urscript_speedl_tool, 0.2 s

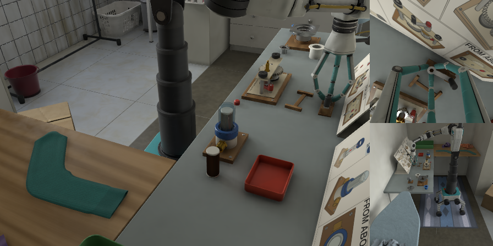R 406 532 899, 0 100 0, -45 0 -90, 18, tips 0 -14 199, 13 8 199, -14 8 199. Base. Camera 1377, -3 56 83, 100 5 0

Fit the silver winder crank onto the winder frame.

speedl(in_tool([0.002, 0.002, -0.011, 0.00, 0.00, 0.00]), a=5)
rq_move(251)
set_thumb([0.000, 0.006, -0.003])
set_index([-0.007, -0.002, -0.004])
set_middle([0.008, -0.005, -0.005])
set_base([0.000, 0.000, 0.00])
